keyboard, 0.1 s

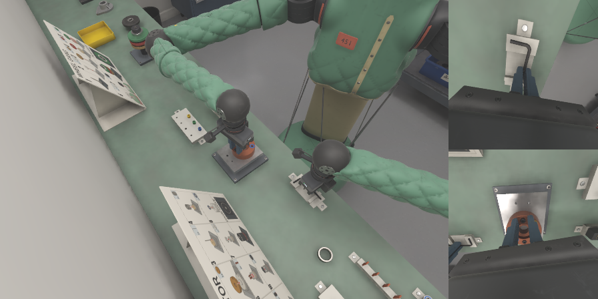R -14 724 449, 0 100 0, -72 0 70, 20. L 226 788 322, 0 100 0, 84 0 54, 5. Base. Camera 809, -6 85 52, 100 7 0

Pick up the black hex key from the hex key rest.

R> z6 L> x5
